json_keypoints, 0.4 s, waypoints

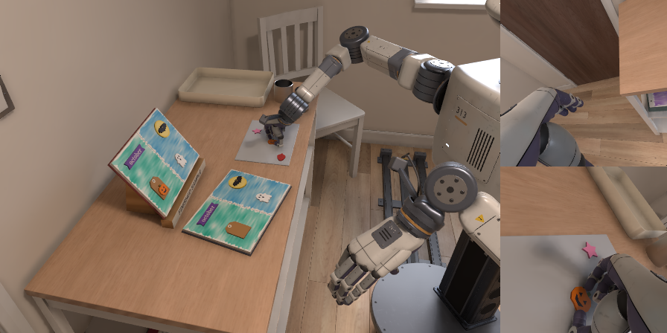R 431 -537 -1, 0 0 -100, 18 -98 0, 17, tips 17 23 106, 17 68 107, 7 44 74, -10 40 66, -21 39 59. L 531 232 226, 0 0 -100, -100 0 0, 96, tips 15 12 123, 21 -106 124, 4 -106 125, -13 -107 122, -28 -104 102. Base. Camera 826 596 813, -20 -77 -61, -96 29 -4
{"right": {"points": [430.6, -536.8, 119.4, 427.2, -518.8, -0.6, 434.0, -555.5, -0.5], "thumb": [17.1, 23.3, 106.2], "index": [17.2, 67.6, 107.2], "middle": [6.6, 43.6, 74.0], "ring": [-10.0, 39.9, 65.6], "little": [-21.5, 39.1, 59.4]}, "left": {"points": [531.4, 232.3, 345.6, 473.4, 232.1, 225.6, 589.4, 232.0, 225.6], "thumb": [15.1, 12.0, 123.1], "index": [21.1, -105.7, 124.2], "middle": [4.0, -106.2, 125.3], "ring": [-12.5, -106.9, 121.5], "little": [-28.1, -104.4, 102.2]}, "base": [0.0, 0.0, 0.000]}

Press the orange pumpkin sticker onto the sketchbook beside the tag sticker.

{"right": {"points": [430.8, -537.4, 119.3, 427.6, -521.4, -0.7, 433.5, -553.5, -0.7], "thumb": [17.1, 27.0, 105.1], "index": [17.3, 63.9, 106.1], "middle": [6.6, 43.6, 71.0], "ring": [-10.0, 39.9, 62.6], "little": [-20.4, 39.1, 56.4]}, "left": {"points": [531.6, 231.8, 345.6, 473.5, 231.7, 225.6, 589.5, 231.6, 225.5]}, "base": [-0.1, -0.1, 0.000]}
